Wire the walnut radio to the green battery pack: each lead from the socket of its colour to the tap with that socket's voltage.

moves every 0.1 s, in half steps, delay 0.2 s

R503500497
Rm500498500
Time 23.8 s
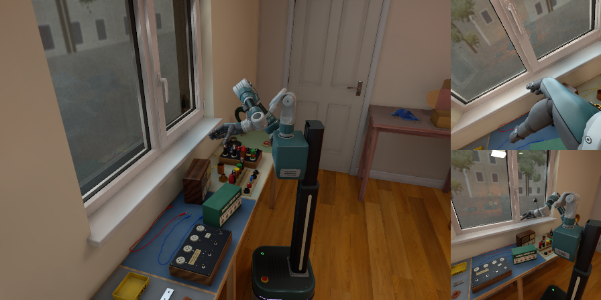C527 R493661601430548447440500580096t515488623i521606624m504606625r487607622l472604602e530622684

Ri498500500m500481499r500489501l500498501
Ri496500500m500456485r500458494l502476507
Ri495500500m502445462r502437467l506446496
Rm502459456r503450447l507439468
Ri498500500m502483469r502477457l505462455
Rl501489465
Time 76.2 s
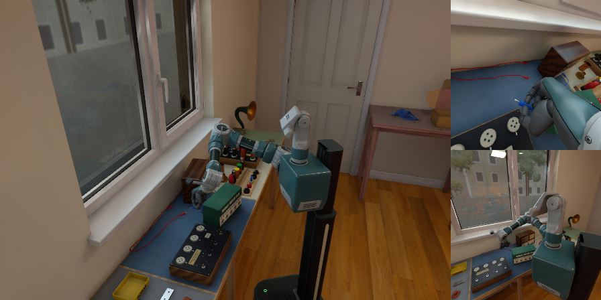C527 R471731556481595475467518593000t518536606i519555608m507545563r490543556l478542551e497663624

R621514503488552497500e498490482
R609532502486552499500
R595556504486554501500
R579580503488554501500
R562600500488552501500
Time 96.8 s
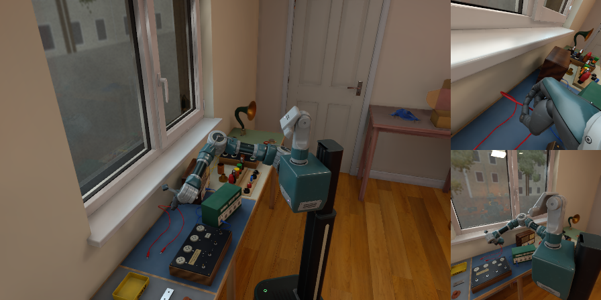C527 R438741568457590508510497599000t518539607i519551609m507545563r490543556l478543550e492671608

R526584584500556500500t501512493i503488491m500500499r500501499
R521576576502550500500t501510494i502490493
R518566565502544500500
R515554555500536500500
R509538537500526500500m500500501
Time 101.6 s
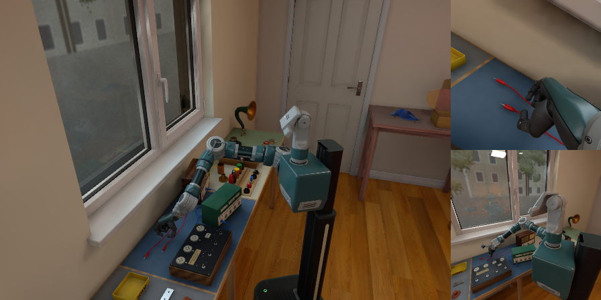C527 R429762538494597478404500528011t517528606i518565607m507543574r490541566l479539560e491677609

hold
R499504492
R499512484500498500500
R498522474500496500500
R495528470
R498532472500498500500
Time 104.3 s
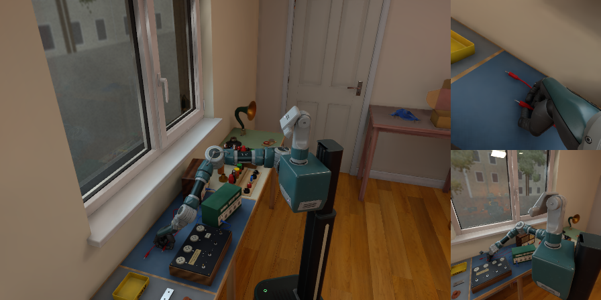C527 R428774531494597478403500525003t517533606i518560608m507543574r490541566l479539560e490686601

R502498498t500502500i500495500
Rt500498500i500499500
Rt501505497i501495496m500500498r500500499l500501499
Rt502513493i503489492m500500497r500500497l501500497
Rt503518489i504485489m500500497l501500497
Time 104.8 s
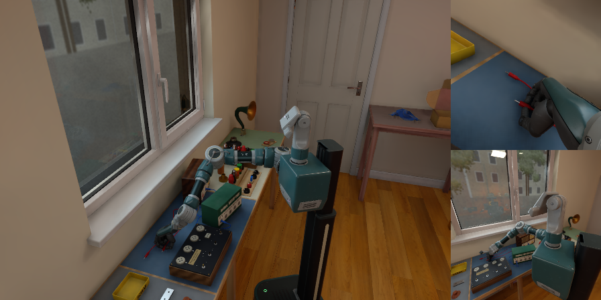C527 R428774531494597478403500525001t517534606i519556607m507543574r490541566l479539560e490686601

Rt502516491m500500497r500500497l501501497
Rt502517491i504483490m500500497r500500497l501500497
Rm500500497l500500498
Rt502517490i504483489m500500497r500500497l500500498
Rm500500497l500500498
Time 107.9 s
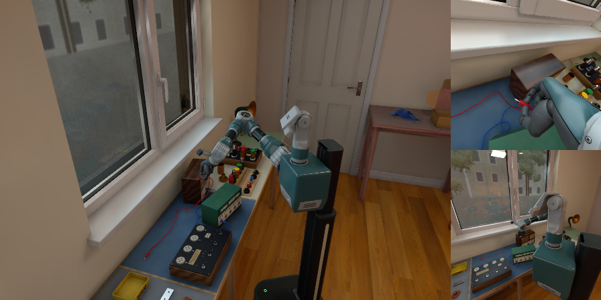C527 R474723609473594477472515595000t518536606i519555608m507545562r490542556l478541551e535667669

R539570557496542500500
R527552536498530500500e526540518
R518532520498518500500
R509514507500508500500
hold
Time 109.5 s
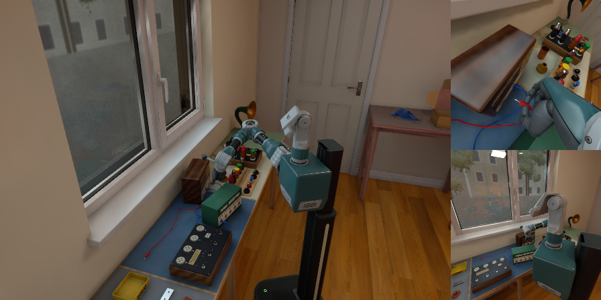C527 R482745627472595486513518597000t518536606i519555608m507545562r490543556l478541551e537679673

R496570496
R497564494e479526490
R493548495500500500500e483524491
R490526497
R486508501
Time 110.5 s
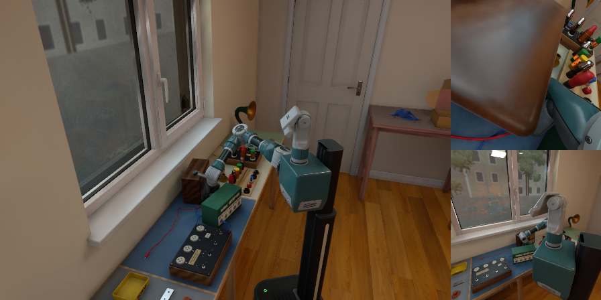C527 R475766627479597488516516597000t517536606i519555608m507545562r490543556l478541551e528684668

hold
R490496499
R480496500
R478496500
R478496500
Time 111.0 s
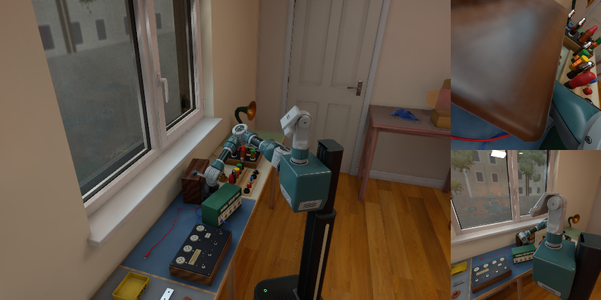C527 R474766627479597488516516597000t516536606i519555608m507545562r490543556l478541551e527684667

hold
R486494499
hold
hold
hold
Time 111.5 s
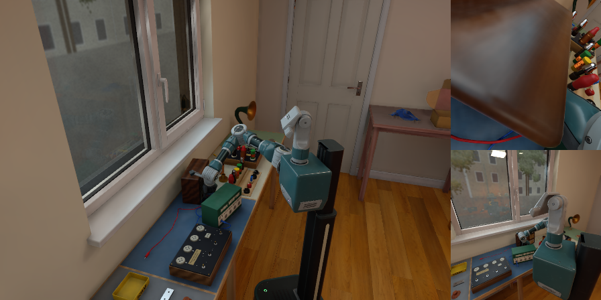C527 R471766627479597488516516597000t516536606i519555608m507545562r490543556l478541551e526684666

hold
R496494500
R500494500
R504496500
R506498499
hold
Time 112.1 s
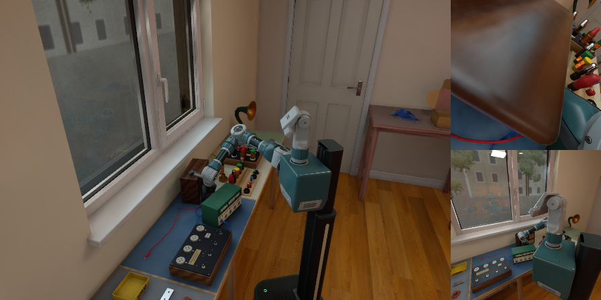C527 R470766627479597488516516597000t517536606i519555608m507545562r490543556l478541551e525684666

R506498499
hold
hold
hold
hold
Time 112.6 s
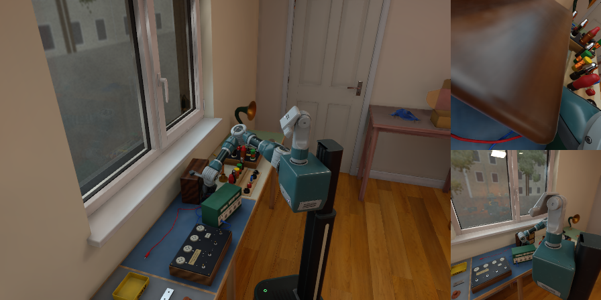C527 R471766627479597488516516597000t517536606i519555608m507545562r490543556l478541551e526684667

Rt501509496i502490494
Rt501500500i500499500
Rt500499500i500501500
Rt500498500i500502500
Rt500498500i500502499
Rt500497500i500503500
Rt500492500i499508500m500499504r500498503l500499503
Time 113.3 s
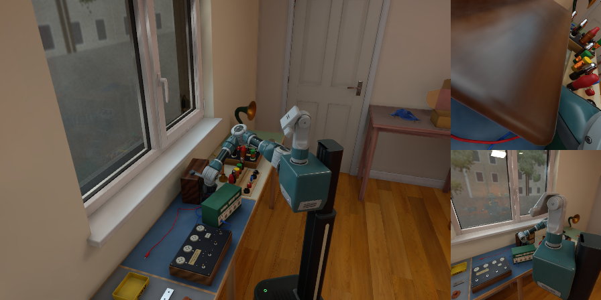C527 R471766627479597488516516597002t518534606i519557608m507545562r490543556l478541551e526684667

Rt500495500i499507500m500498507r500499503
Rt500498500m499499508r500498506l501498506
Rm499500506r500500504l501499503
Rm500500505r500500504
Rm500500503r500500502l500500502
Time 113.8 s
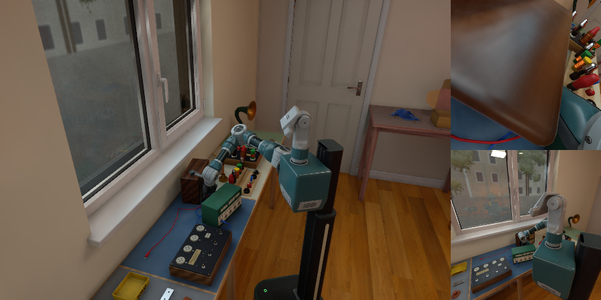C527 R471766627479597488516516597011t518528606i518565608m506543570r490541561l478540555e526684667

R506492499m500500502r500500502
R508482499r500500502
R514464495l501500502
R519442484r500499501
R521424468r500499501
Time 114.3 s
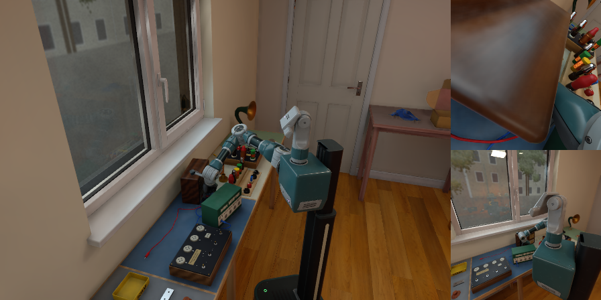C527 R472763627479597488516516597011t518528606i518565608m506543574r490541565l478539558e528683668

R519412446e489468491
R514414427
R506424407500498500500
R491446396500494500500
R474466394502488500500
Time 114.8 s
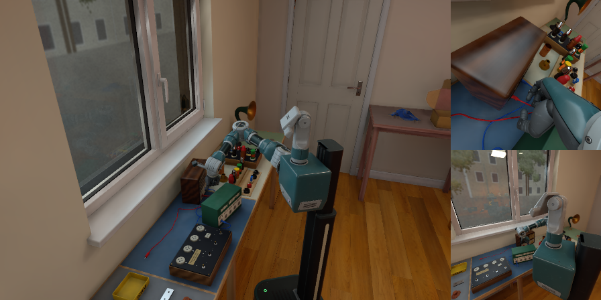C527 R476743615478597488516516598011t518528606i518565608m506543574r490540566l479539559e522675663

R456484393502486500500
R442496395502484500500
R436504393502482500500e435488401
R434506393500482502500
R434506395500482502500
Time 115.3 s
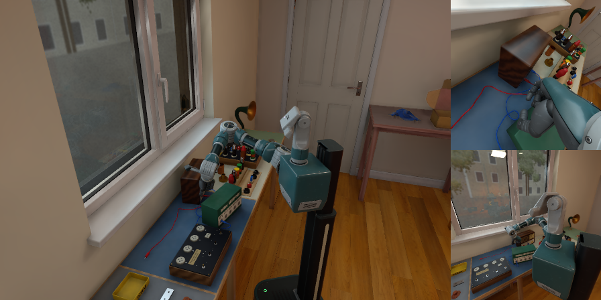C527 R466737587480597487504514599011t518528606i518565608m506543574r490540566l479539559e503670639

R433508398502480502500
R431510402502474502500
R432516410502468504500
R433520424502460504500
R434526436505450506500
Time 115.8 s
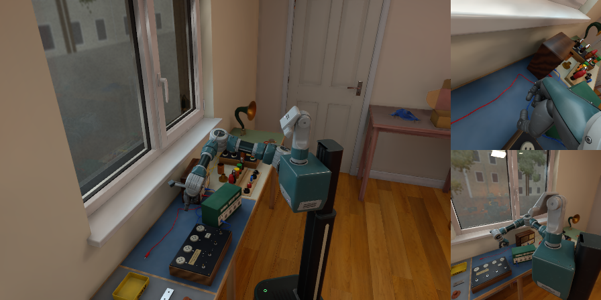C527 R448740560483597485485512598011t518528606i518565608m506543574r490540566l479539559e492672613

R433528444505442506500
R431530448505438508500
R429530450505438508500
R431532450505436508500
R433534452505438508500
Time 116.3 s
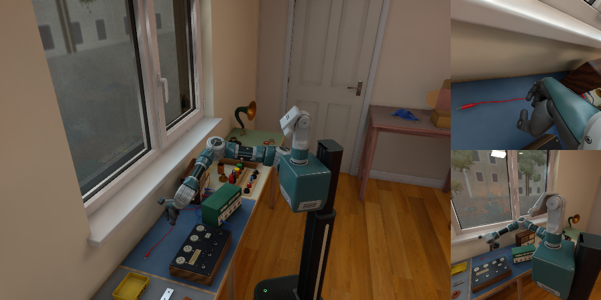C527 R431747543487597481441508580011t518528606i518565608m506543574r490540566l479539559e490677602

R436536454503440510500
R442536459501446508500
R455536468501456508500
R470534481501472506500
R485528489500484504500
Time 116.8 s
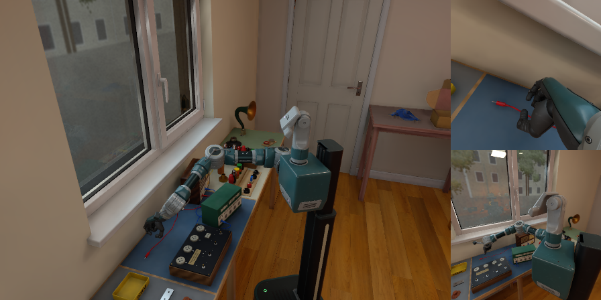C527 R415757530493597479409502541011t518528606i518565608m506543574r490540566l479539559e489686595

R494516497
hold
R500500502
hold
hold
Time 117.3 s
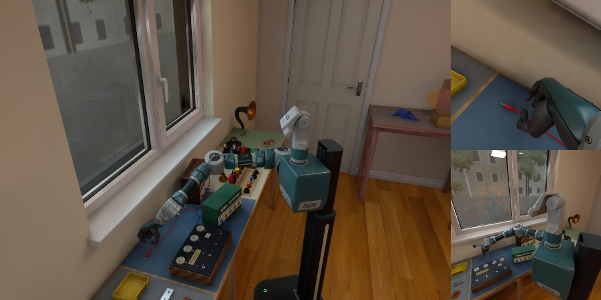C527 R411762527493597478405500531011t518528606i518565608m506543574r490540566l479539559e490689593

R501504494
R499510486502498500500
R498520474
R495528470
R498532472
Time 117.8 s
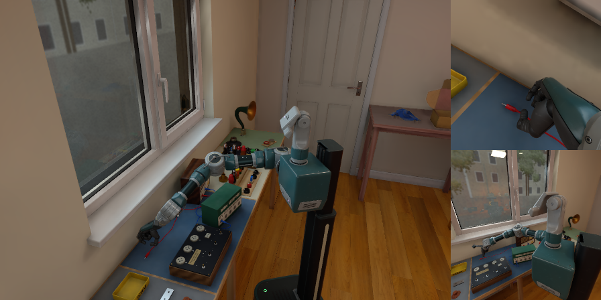C527 R410764525493597479405500530011t518528606i518565608m506543574r490540566l479539559e490692590

R498530480
R501528490500498502500
R502524496
R502518500
R502512500
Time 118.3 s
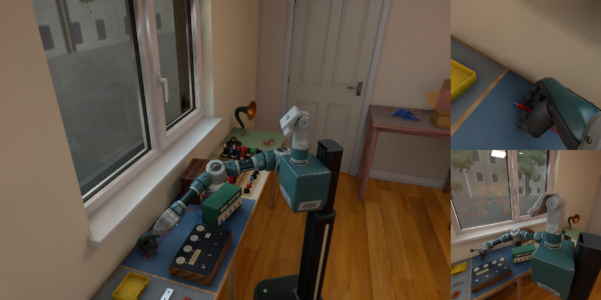C527 R410772521493597479404500529011t518528606i518565608m506543574r490540566l479539559e491698583

hold
hold
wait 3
R504496500
hold
hold
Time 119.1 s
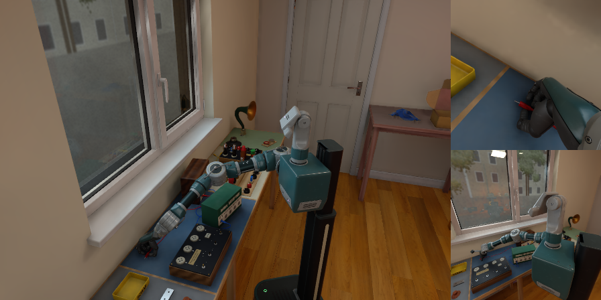C527 R409774521493597479404500529011t518528606i518565608m506543574r490540566l479539559e492699582

hold
Rt500505500i501495500
hold
Ri501495500
Rt500502500i500495500
Ri500495500
Rt500497500i500495500
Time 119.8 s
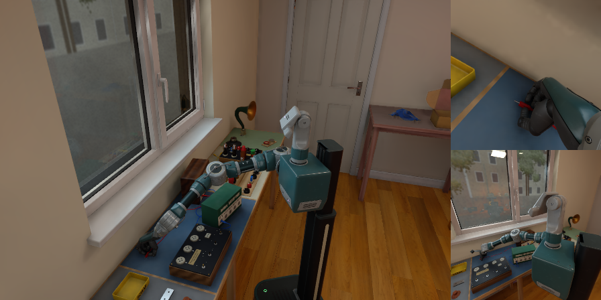C527 R409774521493597479404500529004t518533606i519560608m506543574r490540566l479539559e492699582

Ri501495500
Rt500498500i500499499
Rt500508497i501494496m500500499r500500499l500500499
Rt501516493i502489492m500500497r500500497l500500497
Rt502520490i503484489
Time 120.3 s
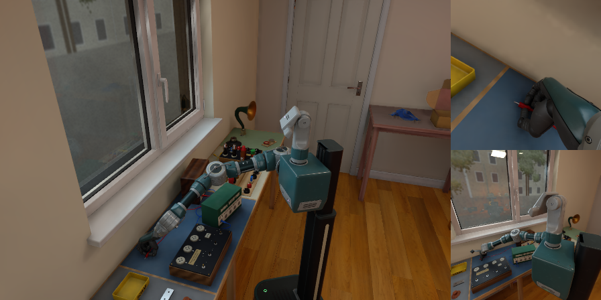C527 R409774521493597479404500529003t518531606i519554608m506543574r490540566l479539559e492699582

Ri504483488m500500497r500500497
Rt502518490i503482487m500500497r500500497l501501498
Rm500500497l501501498
Rm500500497r500500497l501501498
Rm500500497l500500498
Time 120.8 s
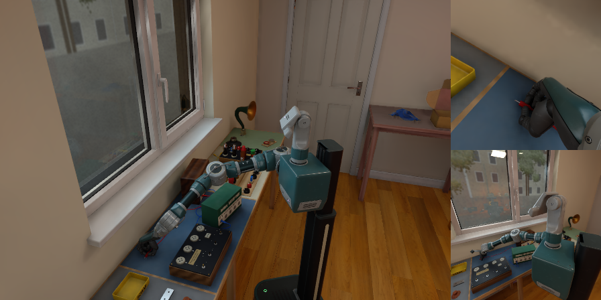C527 R409774521493597479404500529000t518535606i519554608m506543569r490540561l479540556e492699582

Rm500500497r500501497l500500498
hold
R504490500m500501497r500501498l500501498
R506476501500502500500
R515456513500506500500
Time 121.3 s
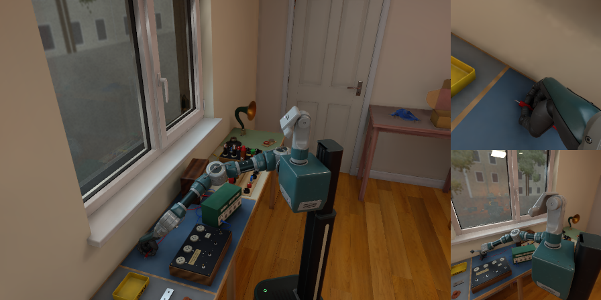C527 R410774521493597479404500529000t518535606i519554608m506544565r490541558l479540553e491699583

R527434530500512498500m500501499r500501499l500501499
R542424548500520498500
R560424565500526500500
R571430578500530500500e503428584
R576432584500534498500
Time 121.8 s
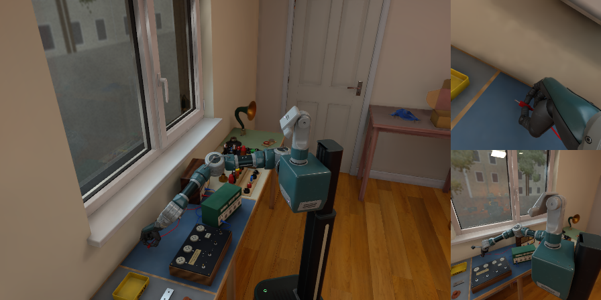C527 R416759528491597479408500540000t518535606i519554608m506545562r490542556l478542551e489685597

R578436585500536498500
R578436585502536498500
R576436586502536498500
R576436586502536498500
R582442583502538498500
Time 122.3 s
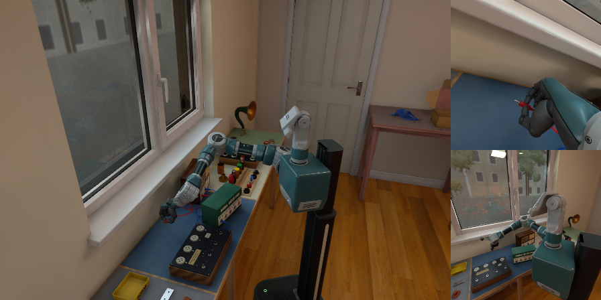C527 R434742551485597483424500565000t518535606i519554608m506545562r490542556l478542551e494669618

R587448577502540498500
R596460568504544500500
R608472561506550499500e520472524
R615482554508554499500e518454502
R619486550510556499500e521436488
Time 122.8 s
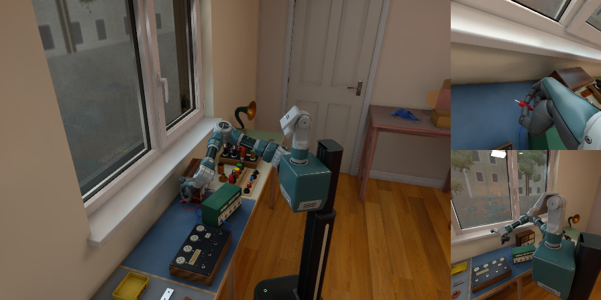C527 R456729572479597491452498588000t518535606i519554608m506545562r490542556l478542551e501661632

R621490545510558499500i504481486r499501499e522430480
R622494543508558499500e519450486
R623500533506554497500e517454482
R626508521506550495500e508468475
R629514505504548496500e495486470
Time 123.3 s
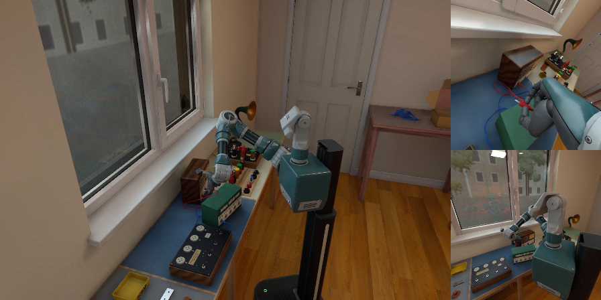C527 R487726586477597508500492600000t518535606i519554608m506545562r490543556l478542551e507647628

R630522494502544496500e487500467
R622532491500540496500e479514468
R610544492498536498500e471534470
R588566496496530502500
R560590503492522505500
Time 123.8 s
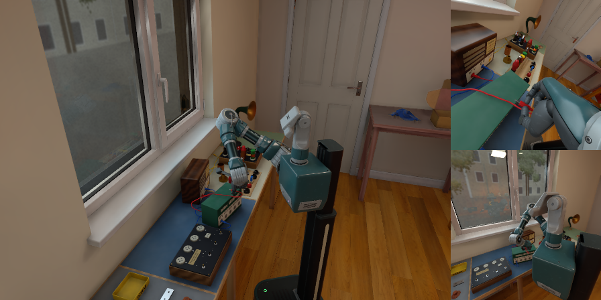C527 R519732588483597517538490592000t518535606i519554608m506545562r490543556l478542551e503647620

R537606505493516507500
R519608508493510509500e465594485
R509590507495506507500e473600510
R505562506e485586529
R502532502498502502500e494556527
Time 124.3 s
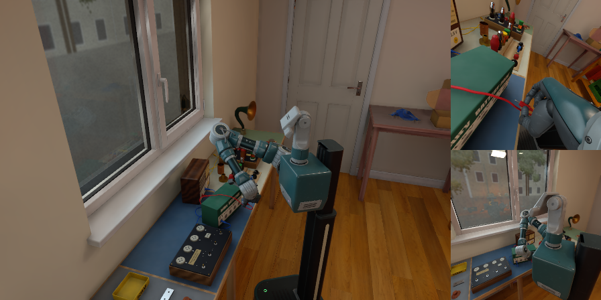C527 R530757589479597515552498586000t518535606i519554608m506545562r490543556l478542551e493668614

R502512500e499524514
hold
hold
hold
hold
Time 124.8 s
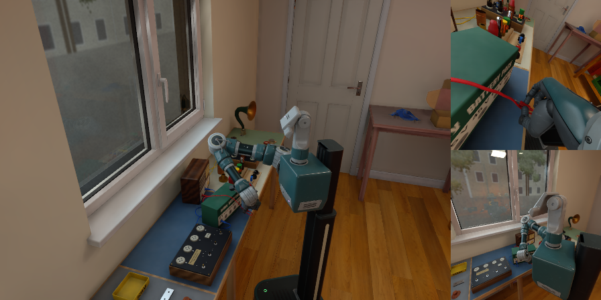C527 R530763590478597513553500585000t518535606i519554608m506545562r490543556l478542551e493676617

hold
R502500498
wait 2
R502500498
hold
R500500500
R489504507498498496500t502517491i505482485
R477508514495496492500e515510555
R472508521493496491500e522516572
R472508521495498492500e522514564
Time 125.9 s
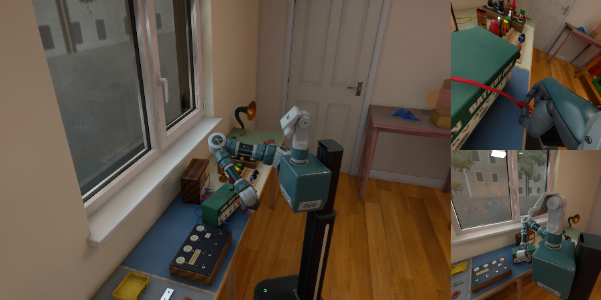C527 R528764590480597512552500586000t518535606i519554608m506545562r490543556l478542551e494676622

R475504516e516502541
R483500510
R487498507
R487500509
R489500507
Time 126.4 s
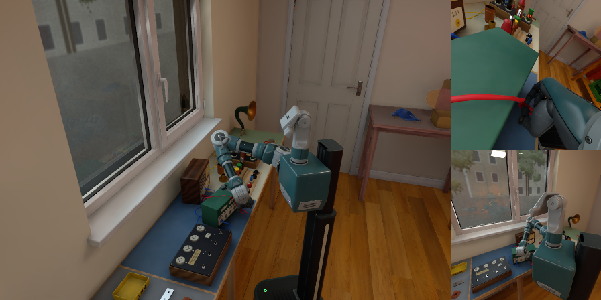C527 R521765595484598509551500586000t518535606i519554608m506545562r490543556l478542551e498677632

R492498505
hold
Rt502520488i504481486
hold
hold
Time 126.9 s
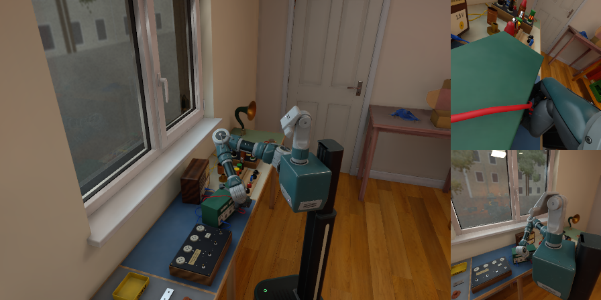C527 R519765596484598509551500586000t517535606i519554608m506545562r490543556l478542551e499677634

R492500503
R486500505
R484498505
R484500505
R486500503
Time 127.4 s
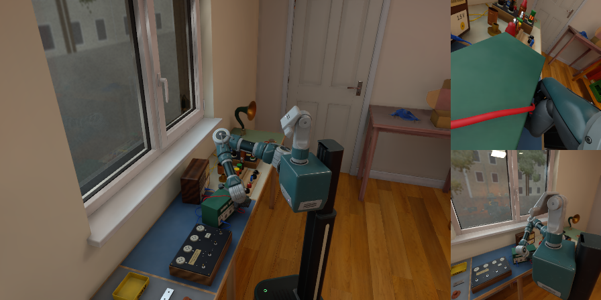C527 R518765597485598509551500586000t516536606i519555609m506545562r490543556l478542551e499676635

hold
hold
hold
hold
hold
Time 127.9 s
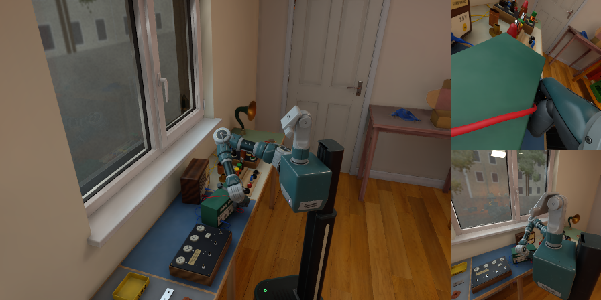C527 R517765598484598509551500586000t516536606i519555609m506545562r490543556l478542551e500676636

hold
R500500498
R504498498
R506498497
R506498497
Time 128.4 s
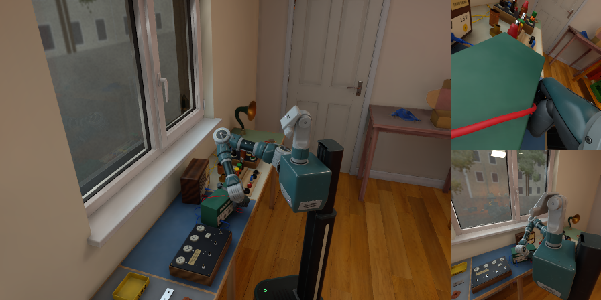C527 R517765598484598509551500586000t516536606i519555609m506545562r490543556l478542551e500676636

hold
hold
R504500498
hold
hold
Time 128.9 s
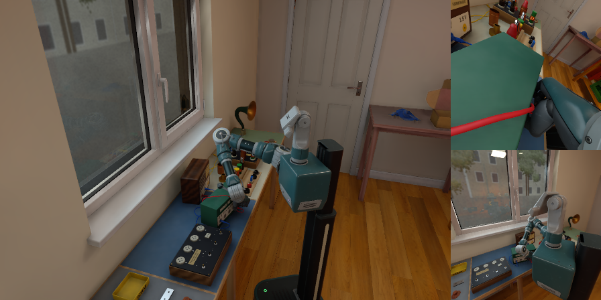C527 R517765598484598509551500586000t517536607i519554609m506545562r490543556l478542551e500676636

hold
hold
hold
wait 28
R500498500
R492500503
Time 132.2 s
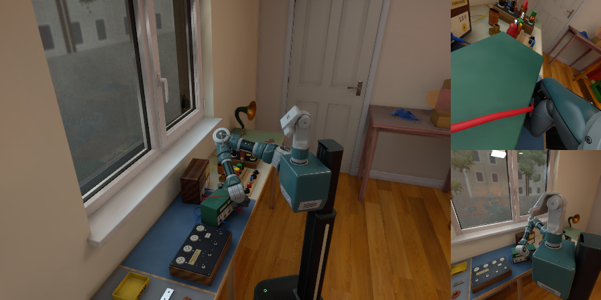C527 R517765598484598509551500586000t517536607i519554609m506545562r490543556l478542551e499676636

R484500505
R478500506
R478502506
R480502504
hold
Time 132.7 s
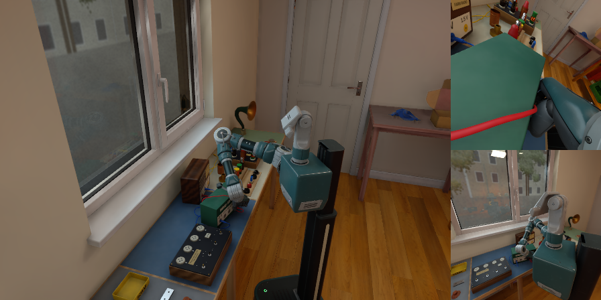C527 R516765599485598509551500586000t515536606i519555609m506545562r490543556l478542551e501676637

hold
hold
hold
hold
hold
R500498498
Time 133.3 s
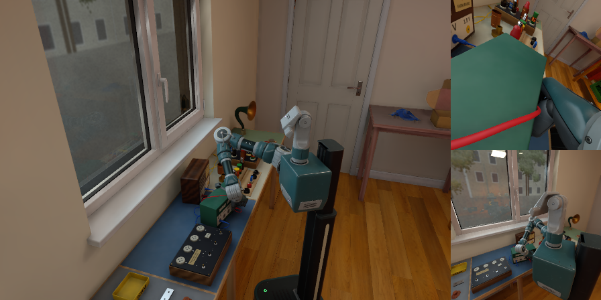C527 R514766599484598510551500586000t516536606i519555609m506545562r490543556l478542551e501676638

R504498498
R506498497
hold
hold
hold
hold
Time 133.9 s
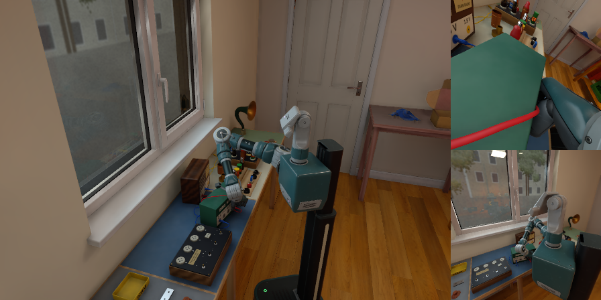C527 R514766599484598509551500586000t517536607i519554609m506545562r490543556l478542551e500676637

R506498497
hold
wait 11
Rt502514492i502487490m500499503r500499502l500499501
Rt501503498i500500496m500498507r500498506l501498505
R502498500t501494501i499510499m500499507r500498509l501497506
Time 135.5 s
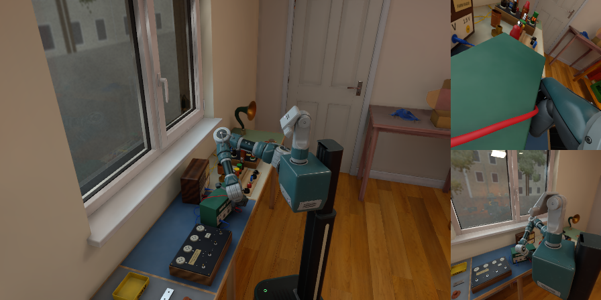C527 R515765599484598509551500586000t517536607i519554609m506545563r490543556l478542551e500676637

R502498500t500492501i498511499m500499508l501498506
Rt500492502i498510501m500500506r500500504
Rt500497499i499503500r500500502
Rl500500502
Rt500501499
